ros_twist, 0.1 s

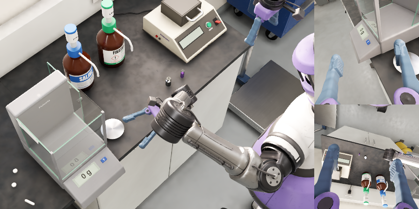R 308 10 510, 0 0 -100, 0 100 0, 100. L 475 379 142, 25 90 -37, 97 -26 4, 100. Camera -91 896 1541, 36 -40 -85, -71 -70 3

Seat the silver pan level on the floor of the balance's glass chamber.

right_twist: {linear: {x: 0.000, y: 0.000, z: 0.000}, angular: {x: 0.00, y: 0.00, z: 0.00}}
right_gripper: {position: 0.100}
left_twist: {linear: {x: 0.181, y: -0.049, z: -0.138}, angular: {x: 0.04, y: 0.09, z: -0.40}}
left_gripper: {position: 0.100}
